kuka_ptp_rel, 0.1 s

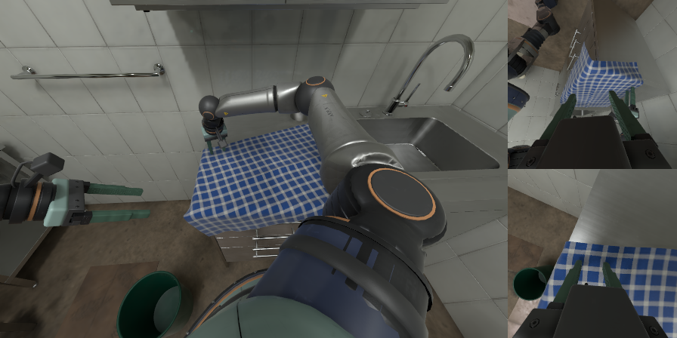R joints 93 51 -106 84 -102 69 -117, 555 -350 932, 26 -13 -96, -44 -90 0, 40. L joints 92 31 -92 93 125 -58 130, 429 -34 1052, -16 -69 -71, 98 -20 -2, 63. Torso joints 380. Head -48 48. Camera 93 -59 1398, 45 -50 -74, -74 -67 0

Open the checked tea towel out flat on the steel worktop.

R: PTP_REL {A1 -0.16, A2 -0.02, A3 -0.04, A4 -0.05, A5 -0.08, A6 -0.17, A7 0.03}
